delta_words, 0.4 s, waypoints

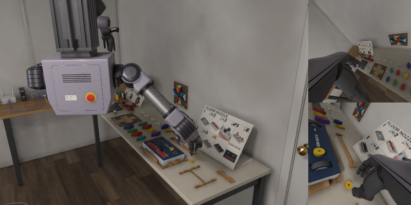R 226 891 1495, 1 100 1, 41 -2 91, 37, tips 15 21 124, 23 73 125, 5 73 125, -11 40 66, -27 38 60. L -297 299 1845, 0 100 0, -1 0 -100, 96, tips 15 12 123, 26 -105 124, 5 -106 125, -16 -106 122, -40 -102 103. Base. Camera 967, -1 35 94, 100 2 0

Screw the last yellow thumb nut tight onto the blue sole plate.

R right 9 down 7 near 6 ccw 4 close 1t500501500i500499500m500500500r500500500l500500500 L right 0 B500500500
